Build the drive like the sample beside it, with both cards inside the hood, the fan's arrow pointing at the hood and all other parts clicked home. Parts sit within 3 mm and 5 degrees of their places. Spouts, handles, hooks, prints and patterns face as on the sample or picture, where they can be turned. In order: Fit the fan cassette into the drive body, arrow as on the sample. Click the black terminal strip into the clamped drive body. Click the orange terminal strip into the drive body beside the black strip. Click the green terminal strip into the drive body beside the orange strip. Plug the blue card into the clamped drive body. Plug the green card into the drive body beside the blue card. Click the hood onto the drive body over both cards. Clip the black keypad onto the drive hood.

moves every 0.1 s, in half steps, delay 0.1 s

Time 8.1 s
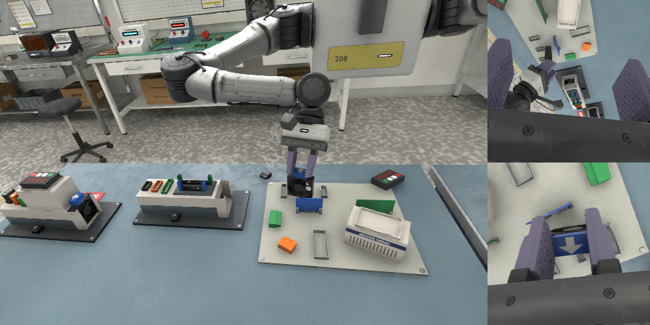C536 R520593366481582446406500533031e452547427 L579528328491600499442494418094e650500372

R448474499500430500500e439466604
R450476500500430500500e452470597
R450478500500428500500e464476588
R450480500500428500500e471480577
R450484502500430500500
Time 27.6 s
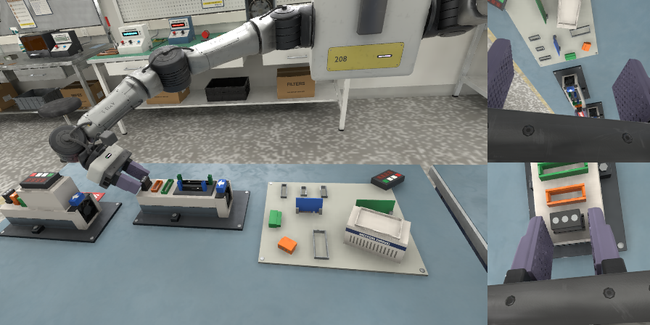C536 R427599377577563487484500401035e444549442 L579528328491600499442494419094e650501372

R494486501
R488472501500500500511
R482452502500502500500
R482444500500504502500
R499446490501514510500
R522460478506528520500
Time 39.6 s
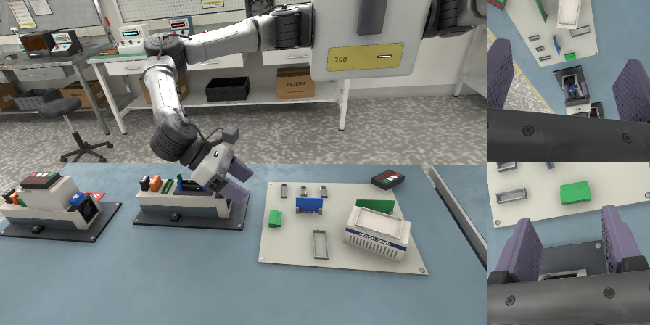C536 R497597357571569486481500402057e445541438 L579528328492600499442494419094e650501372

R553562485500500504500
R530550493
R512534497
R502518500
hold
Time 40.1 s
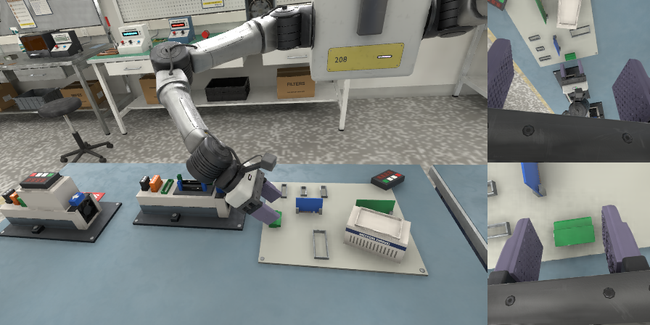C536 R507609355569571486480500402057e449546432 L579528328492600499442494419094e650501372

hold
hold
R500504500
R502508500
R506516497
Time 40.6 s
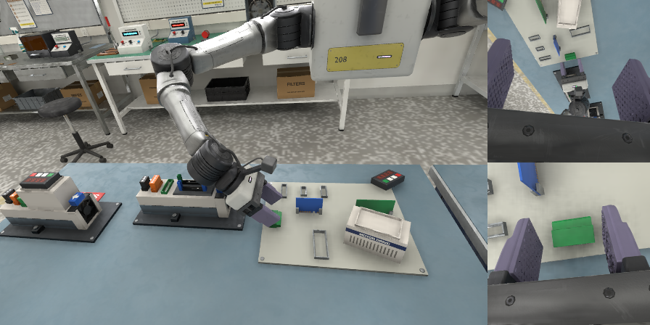C536 R507610355569571486480500402057e449547432 L579528328491600499442494419094e650501372

R510520497
R508518497
R504512498500500500474
hold
R502504500
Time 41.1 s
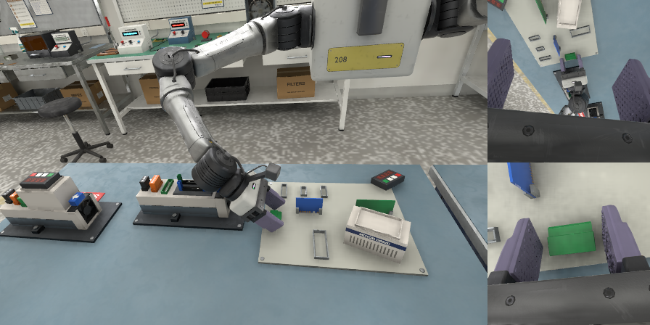C536 R508614354569571486480500402049e450549431 L579528328491600499442494418094e650501372

hold
hold
hold
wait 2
R500488502
R499472506500502500500
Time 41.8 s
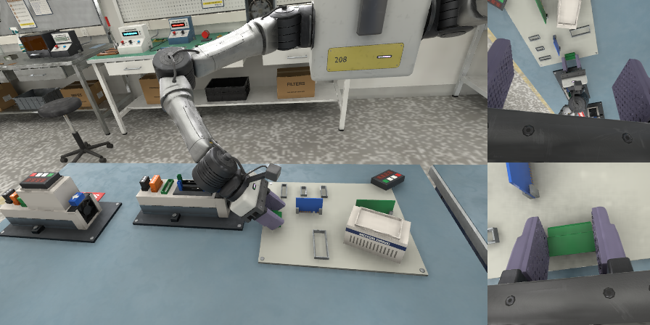C536 R509613354569571486480500402041e450549431 L579528328492600499442494419094e650501372

R490450521500512500500
R478438542500520500500
R466442567500530500500e454454594
R461456586500536500500
R458476594500540500500
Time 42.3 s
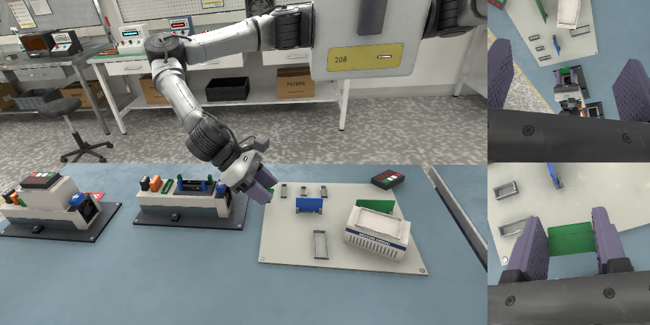C536 R503601367565571472461499408041e441539449 L579528328491600499442494419094e650501372

R458494596502542500500
R460516592502540498500
R463536584500536498500
R471554563500528500500
R481560540500518500500
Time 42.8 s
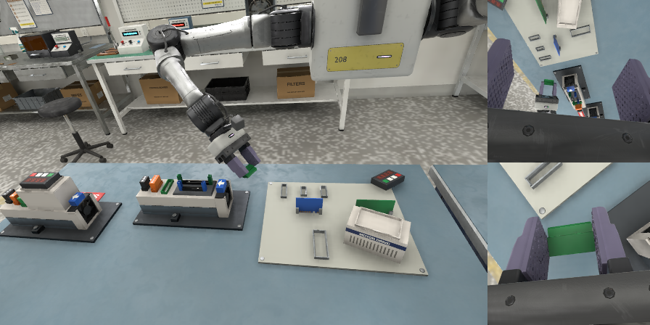C536 R493606389553571453433500426041e437541479 L579528328491600499442494419094e650501372

R492550519500508500500
R497532506
R498516502
hold
hold
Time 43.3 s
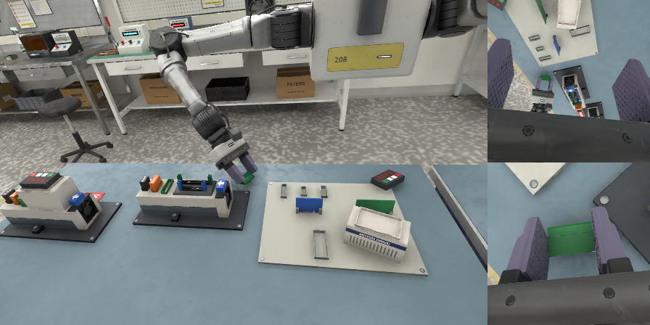C536 R492614392551571451430500428041e437543479 L579528328491600499442494418094e650501372

R500500498
hold
R500504498500502500500
R500508498
R500510498
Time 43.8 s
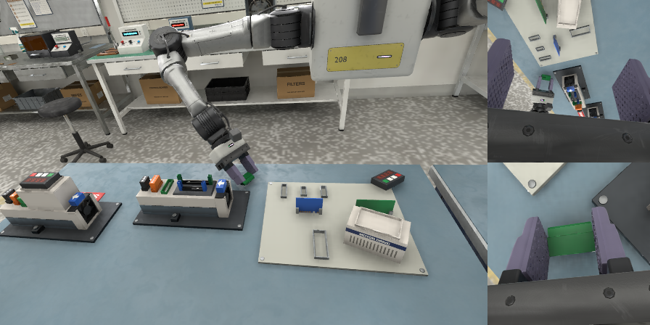C536 R492614391550571450430500429041e437543479 L579528328491600499442494419094e650501372

R500508498
R500506500
hold
hold
hold
R498500500500502498512
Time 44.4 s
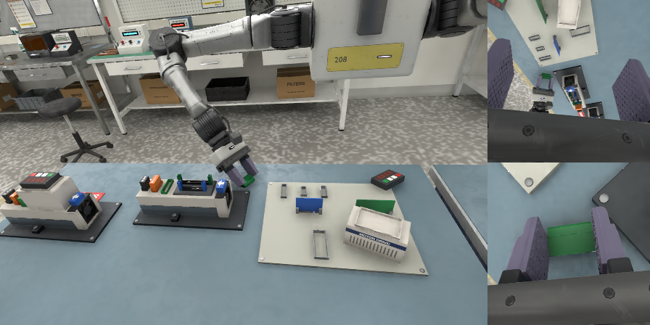C536 R492616391550571450430500429041e437543478 L579528328491600499442494419094e650501372

hold
R500500500500500500500
hold
hold
hold
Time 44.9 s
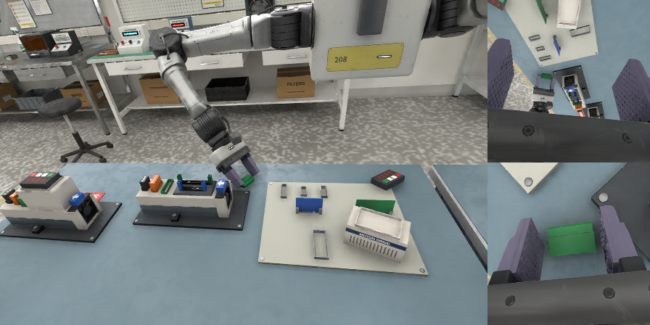C536 R492616391551570450430500429053e437543478 L579528328491600499442494419094e650501372

hold
hold
R496498504491500491500
R491496511482500483500
R487498513482500482500
R489498511485500485478
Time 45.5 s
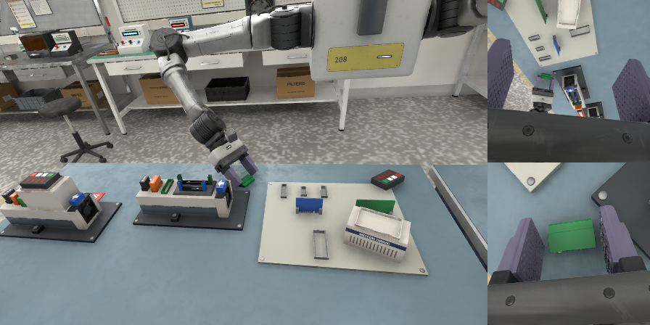C536 R490615393556561444430500429053e437544482 L579528328491600499442494419094e650501372

R492500505489500491500
hold
R500500498
hold
hold
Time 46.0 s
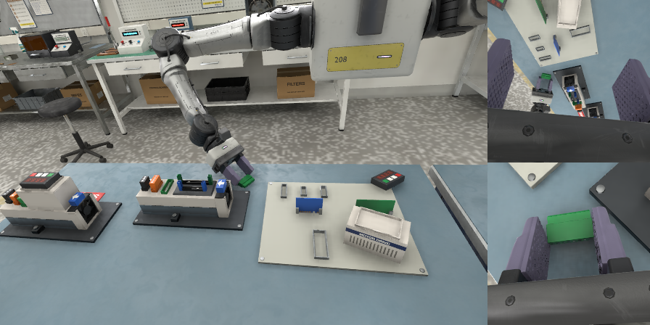C536 R489615393559556442430500429041e437544483 L579528328491600499442494418094e650501372

hold
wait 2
R500488500
R500472500
R492454497507496505500
R485446493513492513500
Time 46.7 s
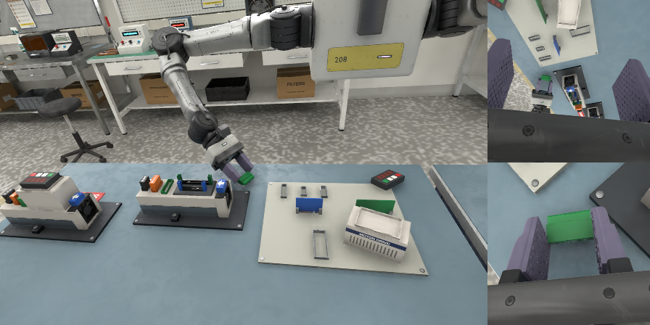C536 R489610393559558443430500428041e437543486 L579528328491600499442494419094e650501372

R475440488518490520500
R464440483525484530500
R450440480534480541500
R442444477536478549500
R440452475537478553500
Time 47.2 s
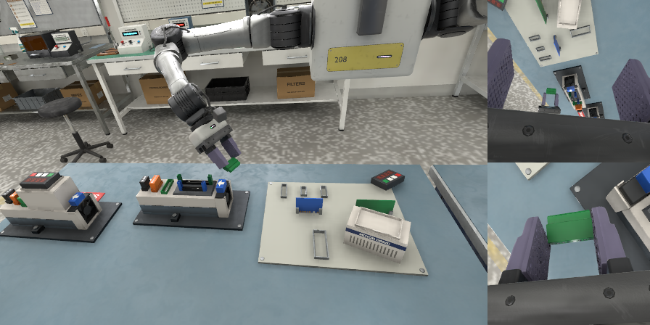C536 R477594389541587471443499418041e437540481 L579528328491600499442494418094e650501372

R439462473535476553500
R439468473533476553500
R437472473529476556500
R437476473527474558500
R437482473525474560500
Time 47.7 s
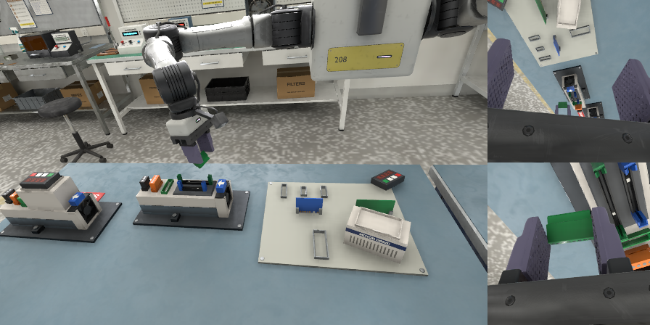C536 R462586383502600498460499408041e438535461 L579528328492600499442494419094e650501372

R437492471523474560500
R437502471519476561500e517482440
R441514471517476557500
R454530476512480547500
R466544483509484535500
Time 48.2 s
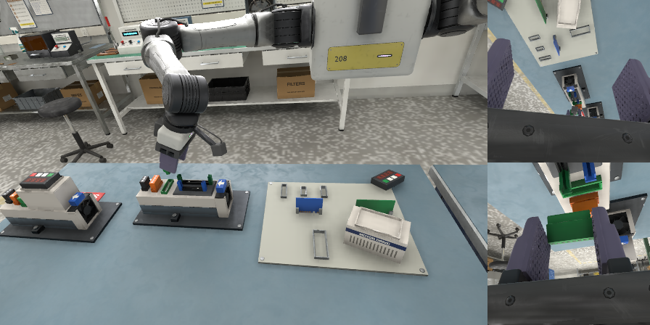C536 R447587376453588509479499402041e442532447 L579528328491600499442494418094e650501372

R483542491506490520500
R494530497
R498516500
hold
hold
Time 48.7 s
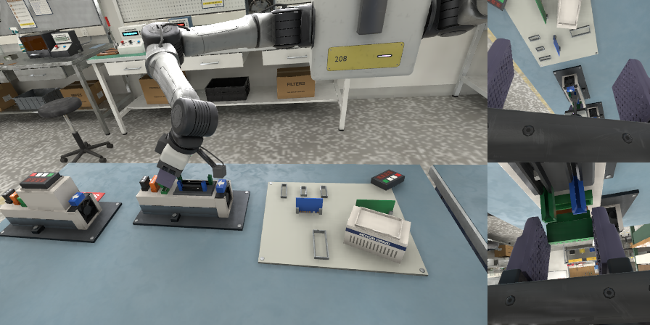C536 R445594375445583509483500401041e443534444 L579528328491600499442494419094e650501372

R502504500500500502500
R504508498
R504514498
R502520500
R500526500
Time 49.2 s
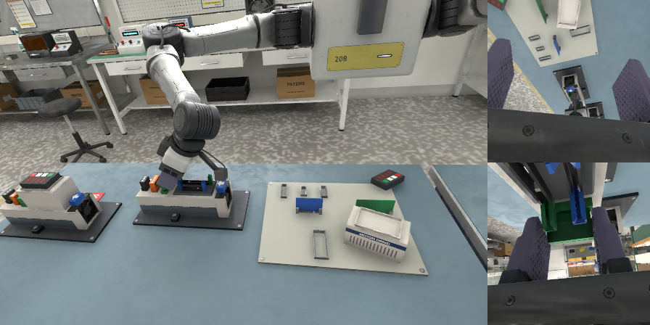C536 R445596374444582509483500401041e443535443 L579528328491600499442494419094e650501372

R500526500
R502524500500498500500
R502528502
R500528502
R500524502
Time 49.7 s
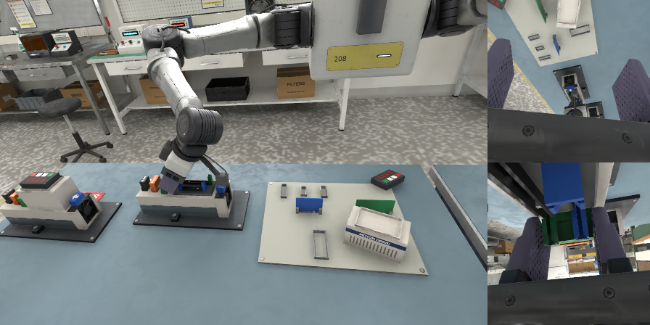C536 R445598374442581510483500402041e444536442 L578528328491600499442494419094e650501372

R500512502
R500500502
R500498500
R502498500
hold
hold
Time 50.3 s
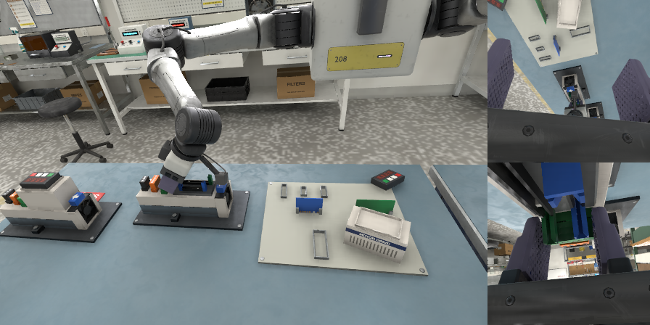C536 R445598374444582510483500401041e443536443 L579528328491600499442494418094e650501372

R502498500500498498512
hold
hold
hold
hold
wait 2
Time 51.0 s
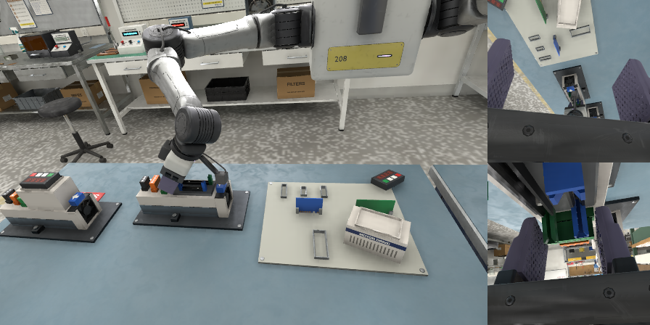C536 R445597374444582509483500401053e443536443 L579528328491600499442494419094e650501372

R500500500500500500500
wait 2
R504488500
R508470499500500500463
R516440497
R526418496500500496500
